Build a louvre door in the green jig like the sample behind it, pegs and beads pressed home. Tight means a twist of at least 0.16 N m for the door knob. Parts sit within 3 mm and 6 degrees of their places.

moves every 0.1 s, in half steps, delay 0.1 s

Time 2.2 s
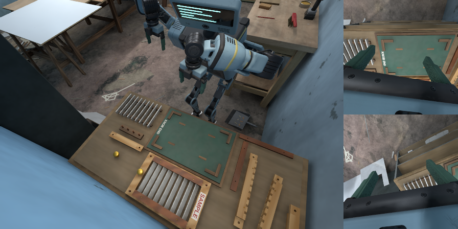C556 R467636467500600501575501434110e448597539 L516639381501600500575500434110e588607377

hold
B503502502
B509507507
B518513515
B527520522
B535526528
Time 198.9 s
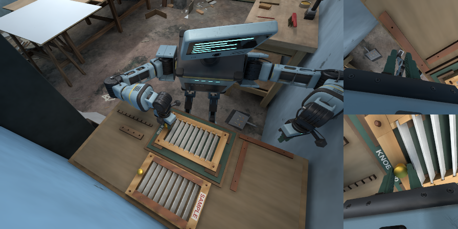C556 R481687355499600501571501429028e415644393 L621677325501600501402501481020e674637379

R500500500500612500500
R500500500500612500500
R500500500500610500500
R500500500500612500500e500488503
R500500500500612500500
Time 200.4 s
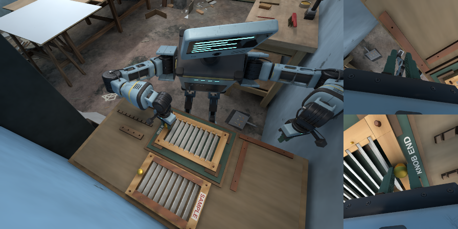C556 R481687355500600500429500571028e415635396 L621677325501600501402501481020e674636379

R500500500500612500500
R500500500500586500500
R500500500500542500500
hold
hold
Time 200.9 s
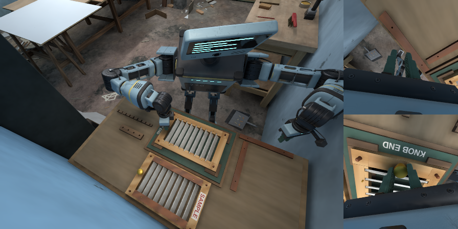C556 R481687355499600500502500600028e415634396 L621677325500600500402501481020e674636379

R500500500500500500510
hold
hold
hold
R500500500500492500500
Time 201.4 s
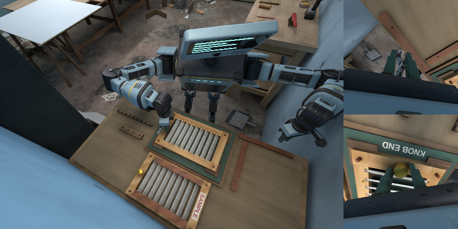C556 R481687355499600501503499600038e415634396 L621677325501600501402501481020e674636379

R500500500500454500500e499498502
R500500500500412500500
R500500500500392500500
R500502500500388500500e500510497
R500500500500390500500
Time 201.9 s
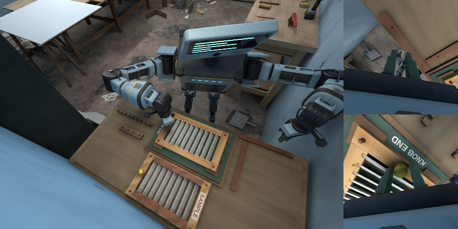C556 R481687355499600501450499587038e415635395 L621677325501600501402501481020e674636379

R500500500500390500500
R500500500500388500500
R500500500500388500500e498508499
R500500500500388500500
R500500500500388500500
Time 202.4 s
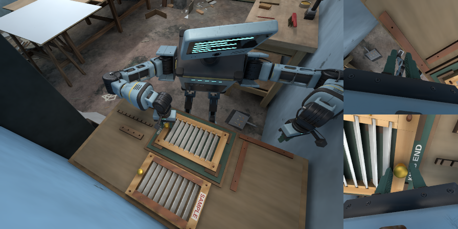C556 R481687355499600501400499500038e415638395 L621677325501600501402501481020e674636379

R500500500501388498500e497508500
R500500500500390500500
R500500500498390499500
R500500500500388500500
R498500499500388500500e501506498
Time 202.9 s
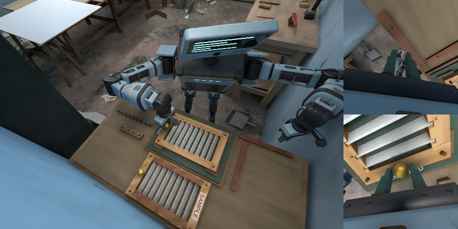C556 R481687355500600501450501414038e415641394 L621677325501600501402501481020e674636379

R500500500500388500500
R500500500500388500500
R500500500500388500500e500506497
R500500500500390500500
R500500500500390500500
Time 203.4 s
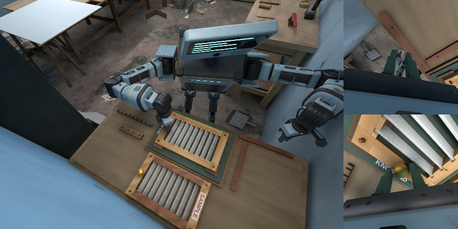C556 R481687355499600501550501414038e415643394 L621677325500600500402501481020e674636379

R500502500501388498500e503508497
R500500500500388500500
R500500500500388500500
R500502500500388500500
R500500500500390500500e501502498
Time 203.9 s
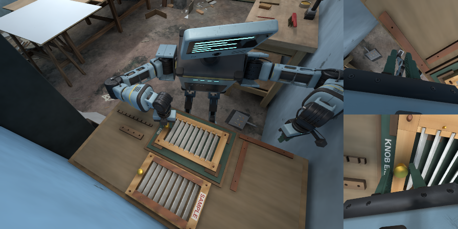C556 R481687355499600501600501500038e415646393 L621677325501600501402501481020e674636379

R500500500500396500500
R500498500500434500500
hold
hold
R500500500500500500500
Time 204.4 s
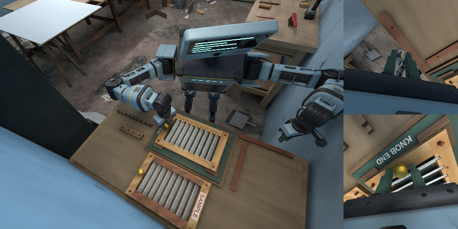C556 R481687355499600501576500565038e415647393 L621677325500600501402501481020e674636379

hold
hold
R500500500500500500461
hold
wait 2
R500500500500508500500
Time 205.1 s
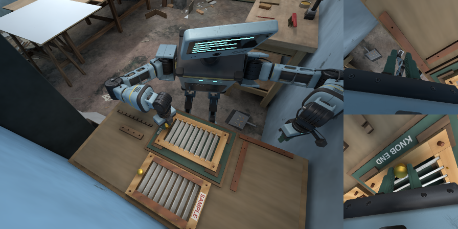C556 R481687355499600501576500565029e415647393 L621677325500600501402501481020e674636379

R500500500500548500500
R500500500500588500500
R500500500500608500500e496490505
R500500500500612500500
R500500500500612500500
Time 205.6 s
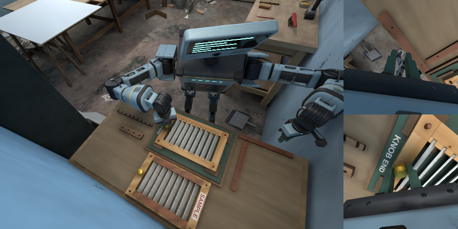C556 R481687355500600501599500516028e415646393 L621677325501600501402501481020e674636379

R500500500500612500500e502488501
R500500500500612500500
R500500500500610500500
R500500500500610500500e499492502
R500500500500612500500
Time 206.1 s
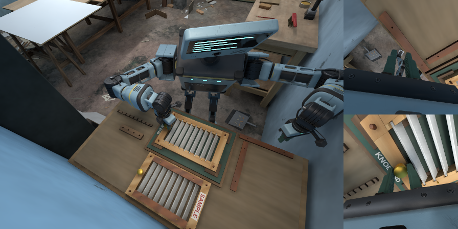C556 R481687355500600501563501422028e415644394 L621677325501600501402501481020e674636379

R500500500500612500500e499490504
R500500500502610501500
R500500500502610501500
R500500500500612500500e500488503
R500502500500612500500
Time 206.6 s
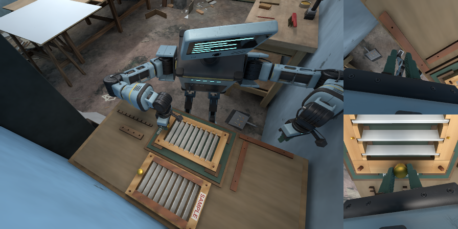C556 R481687355499600501465501406028e415642394 L621677325500600500402501481020e674636379

R500500500501612498500
R500500500501612498500e499490504
R500502500500612500500
R500502500502612501500
R500500500501612498500e499488504
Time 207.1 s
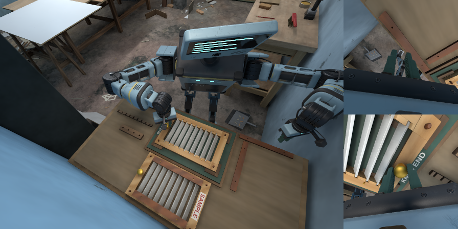C556 R481687355500600500401500484028e415639395 L621677325501600501402501481020e674637379

R500500500500610500500
R500500500500612500500
R500502500500612500500e500490503
R500500500500612500500
R500500500500610500500e503484503
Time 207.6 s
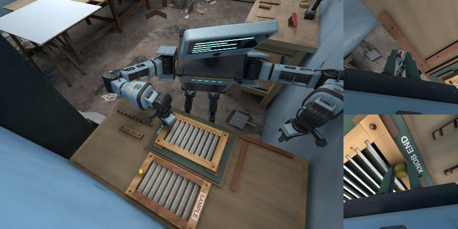C556 R481688355500600500437499578028e415636395 L621677325501600501402501481020e674636379

R500500500500604500500
R500500500500566500500
hold
R500500500500504500500
hold
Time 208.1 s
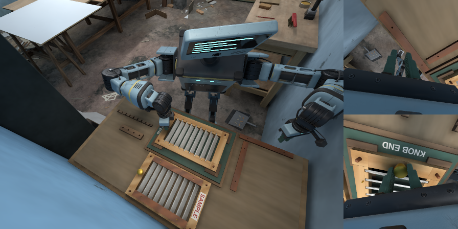C556 R481688355499600501503499600028e415633396 L621677325500600501402501481020e674636379

hold
R500500500500500500510
hold
hold
hold
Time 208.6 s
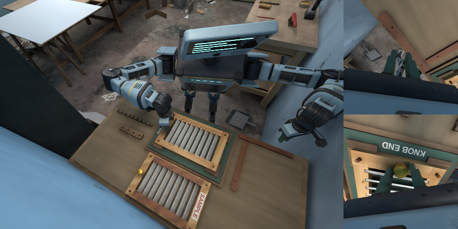C556 R481688355499600501503499600038e415633396 L621677325500600501402501481020e674636379

R500500500500492500500
R500500500500452500500
R500500500500408500500
R500502500500388500500e498508499
R500500500500386500500
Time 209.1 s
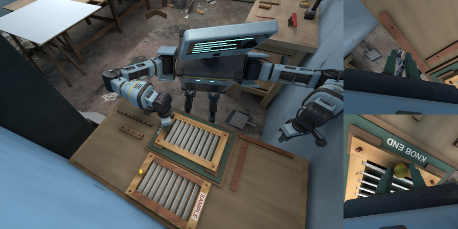C556 R481688355499600501468499595038e415635395 L621677325500600501402501481020e674636379

R500500500500386500500
R500500500500384500500e500510497
R500500500498384499500
R500500500500384500500
R500502500500386500500e500512497
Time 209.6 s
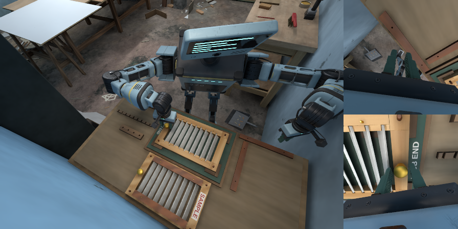C556 R481688355500600500401500517038e415638395 L621677325500600501402501481020e674636379

R500500500500386500500
R500500500500384500500e497508500
R500500500500384500500
R500500500500386500500
R500500500500386500500e497508500
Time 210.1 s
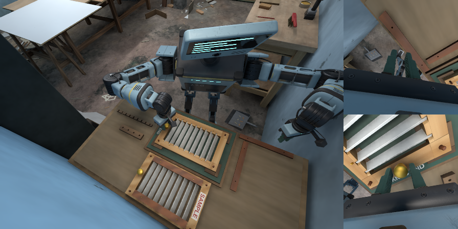C556 R481688355499600501439500421038e415641394 L621677325500600501402501481020e674637379

R500500500500384500500
R500500500500384500500
R500500500501386498500e500506497
R500500500500386500500
R500500500500386500500
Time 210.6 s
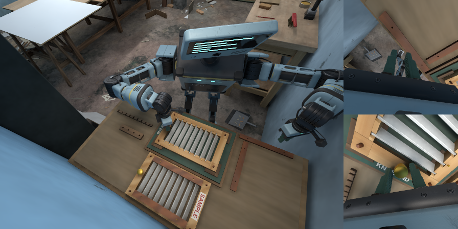C556 R481688355500600501541501409038e415643394 L621677325501600501402501481020e674636379

R500500500500392500500
R500500500500432500500
hold
hold
R500500500500500500500
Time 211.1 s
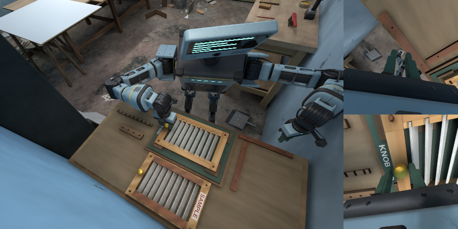C556 R481688355499600501591501459038e415646393 L621677325501600501402501481020e674636379

Re497494503
hold
hold
R500500500500500500461
hold
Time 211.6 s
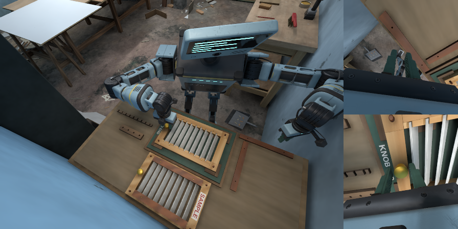C556 R481688355499600501591501459038e415645393 L621677325501600501402501481020e674636379

hold
hold
R500500500500508500500
R500500500500548500500
R500500500500590500500
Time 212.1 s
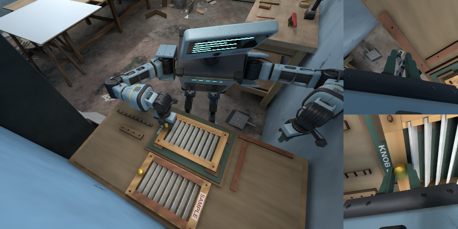C556 R481688355499600501588501453028e415645393 L621677325501600501402501481020e674636379

R500500500500610500500e497488503
R498500499500612500500
R498500499500612500500
R500500500500614500500e500490503
R500500500500614500500
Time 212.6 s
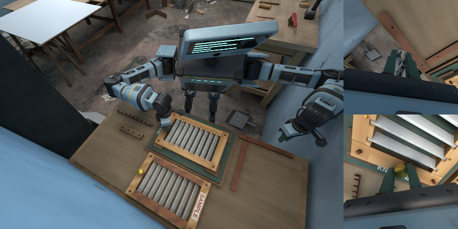C556 R481688355500600501507501400028e415643394 L621677325500600500402501481020e674636379

R500500500500612500500
R500500500502612501500e502486501
R500500500502614501500
R499500502500614500500
R499500502500614500500
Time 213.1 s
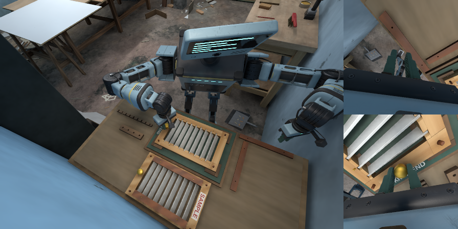C556 R481688355500600501416500446028e415640394 L621677325501600501402501481020e674636379

R500500500502614501500e500484503
R500500500502608501500
R500500500500590500500
R500500500500570500500
R500500500500560500500
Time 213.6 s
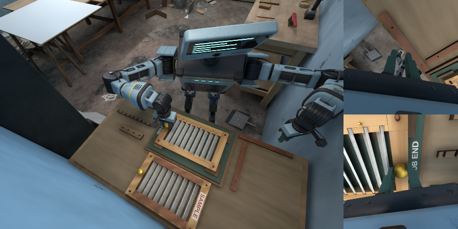C556 R481688355500600500407500537028e415637395 L621677325500600500402501481020e674637379

R500500500500558500500
R500500500500558500500e502490501
R500502500500556500500
R500500500500498500500
hold
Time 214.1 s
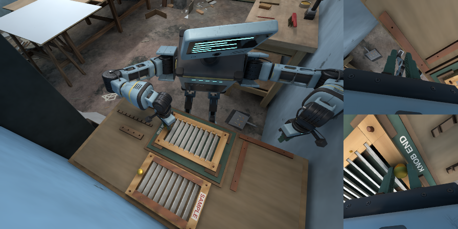C556 R481688355500600500434500575028e415636395 L621677325501600501402501481020e674636379

hold
hold
hold
R500500500500498500512 L500500500500500500521
hold
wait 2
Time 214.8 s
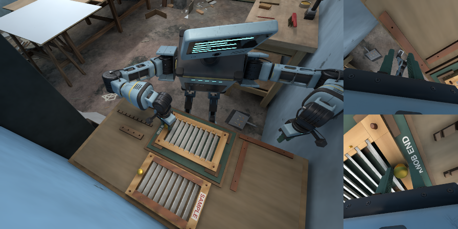C556 R481688355500600500427500568040e415636395 L621677325501600501402501481037e674636379

hold
R500484500 L490506502500488500500
R500464500 L476514506500470500500
R490448499 L468528510500450500500
R474442499 L465540510500432500500
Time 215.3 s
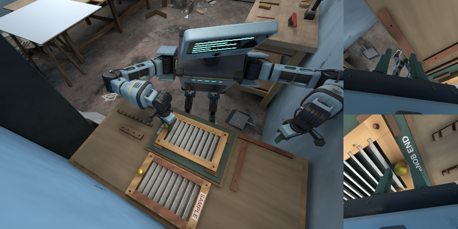C556 R481684355500600500426500568040e415635395 L619678326500600501404501471041e674636378

R449442496 L470550508500426500500
R421448494 L478556508500424500500
R401460493 L488554505500432500500e498508496
R395472495e469506555 L493544502500448500500e498502499
R393480494e474506553 L497526500500470500500e501504498
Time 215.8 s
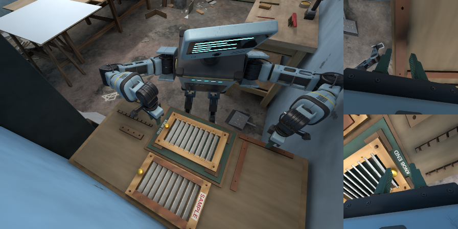C556 R464670354500600500426500568040e410633405 L612692328501600501442501419041e672639375

R393486494 L500510500500488500500
R393496494
R399504493
R419512494
R444518498
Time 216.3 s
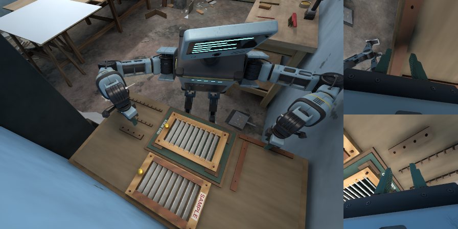C556 R436667352500600501426500568040e403637417 L612695328501600501454501411041e672639375

R470516498
hold
hold
hold
hold
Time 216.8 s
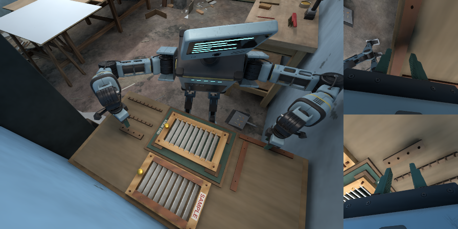C556 R428670351500600501426500568040e402639420 L612695328501600501454501411041e672639375

hold
hold
R501498498 L497500500
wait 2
L502512501
L502522501
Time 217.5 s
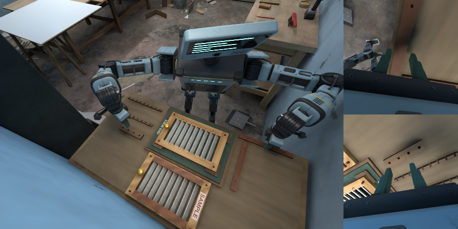C556 R428670351500600500426500568040e402639420 L612695328501600501453501411041e672639375

L502526501
L501522498
L501512498
L500502500
hold
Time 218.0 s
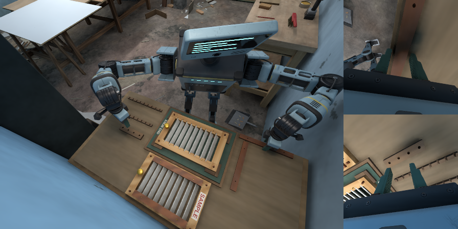C556 R428670351500600500426500568040e402639420 L612700328501600501453501411041e672641375

hold
L500500500500500500460
hold
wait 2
L500498500
L500488500
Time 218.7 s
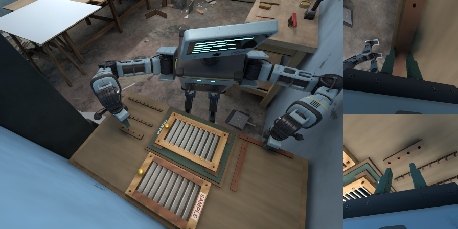C556 R428670351500600500426500568040e402639420 L612700328501600501453501411026e672641375

L497476500
L485460506
L467448511
L432446522e468462470
L402450533e449454455
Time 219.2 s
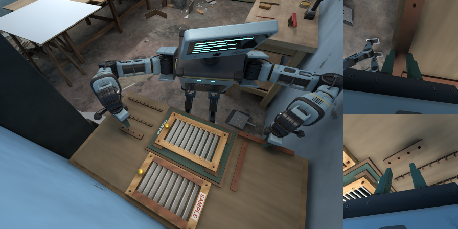C556 R428670351500600500426499568040e402639420 L608692329501600500454501411026e671638373

L387462538e433452446
L383472540
L383480540
L380486541
L379492542e395464454
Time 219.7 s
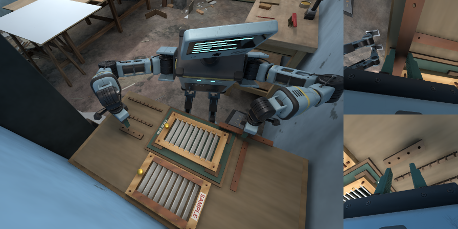C556 R428670351500600501426499568040e402639420 L579682339501600500454501411026e652626359

L379494542e393464463
L380498541499500502500
L380502541
L381510539
L388516537
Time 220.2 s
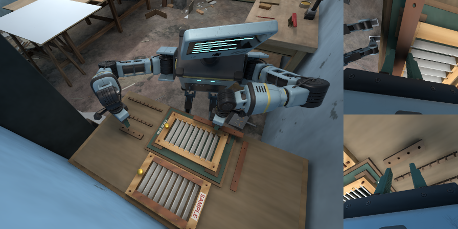C556 R428670351500600501426499568040e402639420 L545681349501600500454500411026e621618349

L412522531
L442526519
L472518508
hold
hold
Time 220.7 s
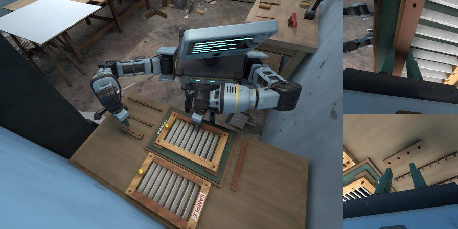C556 R428670351500600501426499568040e402639420 L525686356501600500453500412026e600619347

hold
hold
hold
L501506498
L501510498500498500500
L502514501
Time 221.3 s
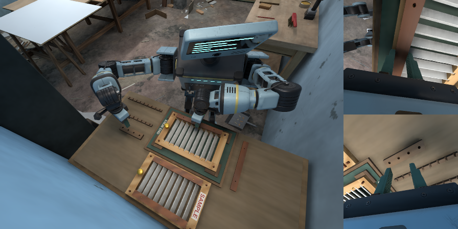C556 R428670351500600500426500568040e402639420 L525687356500600500454500411026e600620346

L502512501
L500508500
hold
hold
L500508500500500500500
L500514500
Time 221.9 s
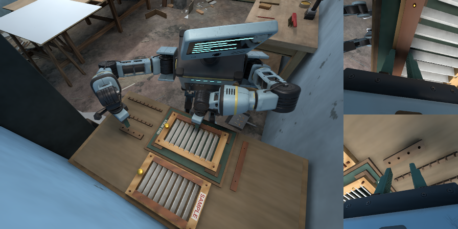C556 R428670351500600500426500568040e402639420 L525689356500600500454500411026e600621346

L500520500
L500524500
hold
hold
L500514500
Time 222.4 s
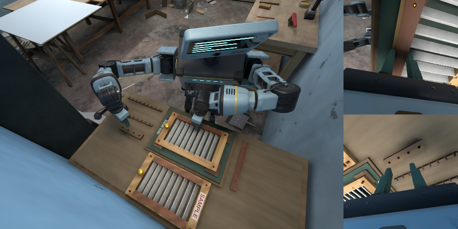C556 R428670351500600500426500568040e402639420 L525690356500600499454500411026e600621346

L500504500e499496502
L500502500e497494503
R500500500
hold
hold
L500502500500500500515
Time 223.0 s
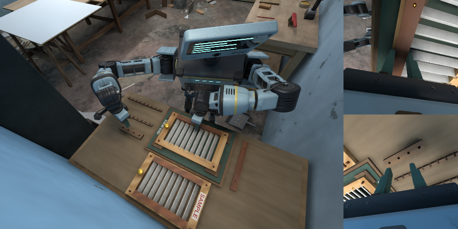C556 R428670351500600500426500568040e402639420 L525690356500600500454500411026e600620346

hold
hold
hold
L500498500
L500488500
L503476497500502500500
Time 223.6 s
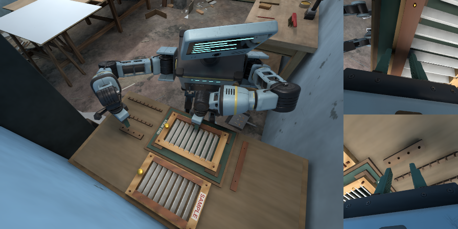C556 R428670351500600500426500568040e402639420 L525690356500600500454500411041e600620346

L515472482500514500500
L531474463500530500500
L553480440500548500500
L570486423500560500500
L577492414500568500500
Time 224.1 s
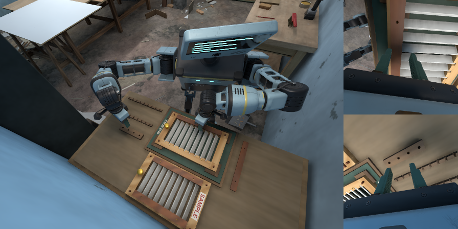C556 R428670351500600500426500568040e402639420 L532683349500600500436500423041e608621346

L579496412500572500500
L577502414501574498500
L575506414500574500500e556526505
L575512414500574500500e549522507
L576516415498574499500
